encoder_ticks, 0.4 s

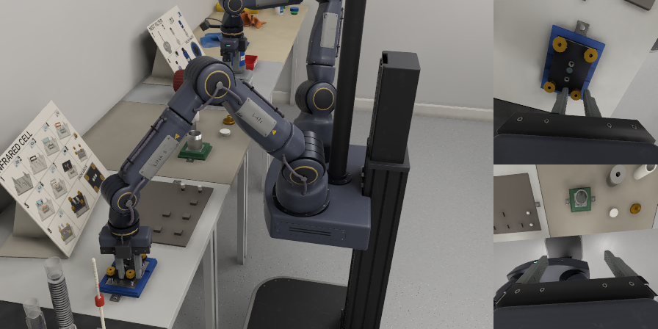R joints -26 -1 -1 105 -18 85 28, 329 -174 314, 0 0 -100, 0 -100 0, 110. L joints 10 38 -38 89 10 47 58, 428 489 46, 0 0 -100, -97 -22 0, 29. Torso joints 481. Base. Camera -25 1389 900, 17 -85 -50, -98 -20 1
1753,2033,2039,3242,1841,3020,2367,110,2165,2480,1616,3055,2158,2580,2705,29,481,0,0,2048

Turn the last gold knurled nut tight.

1753,2033,2039,3242,1841,3020,2367,110,2080,2534,1468,3056,2306,2604,3215,29,481,0,0,2048
